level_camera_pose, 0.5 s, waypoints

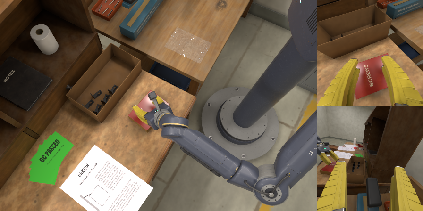R -80 824 829, -65 7 -76, -76 -11 64, 110. L -51 1035 403, -46 64 61, 80 0 60, 61. Camera 1120, 0 93 36, 100 0 0
R480706457435507424424489564110 L487759351454564561580500560061

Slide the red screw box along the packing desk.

L486766352454564561580500560065
